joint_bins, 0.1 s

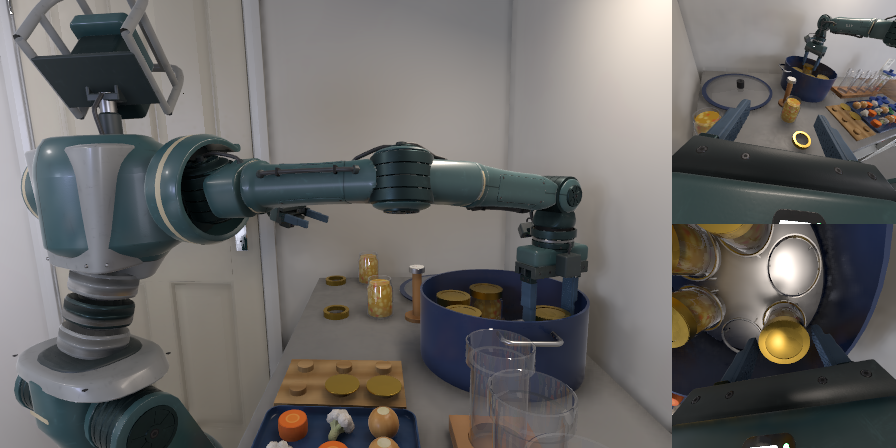R joints 109 82 -122 50 -79 81 -80, 349 -712 109, 0 0 -100, 73 -68 0, 73. L joints 64 19 -65 79 -58 46 -60, 513 -114 219, -3 -97 -24, -100 2 1, 90. Torso joints 414. Base. Camera -399 -732 392, 85 51 -17, 51 -86 -4

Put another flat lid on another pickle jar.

134 129 132 130 122 135 130 169 128 128 128 128 128 128 128 208 128 128 128 128
